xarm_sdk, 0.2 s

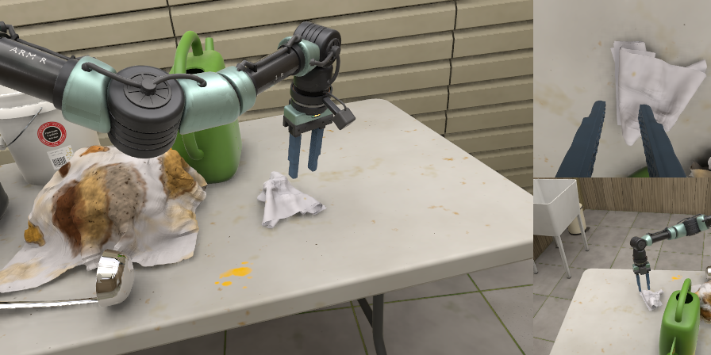R 486 -275 76, 11 22 -97, -86 51 2, 34. Camera -149 -588 444, 75 47 -47, 47 -87 -12
arm.set_servo_cartesian([485.6, -274.7, 76.1, 179.0, 14.2, -121.0])
arm.set_gripper_position(357)

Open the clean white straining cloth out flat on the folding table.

arm.set_servo_cartesian([489.4, -273.6, 72.9, 178.4, 12.6, -129.5])
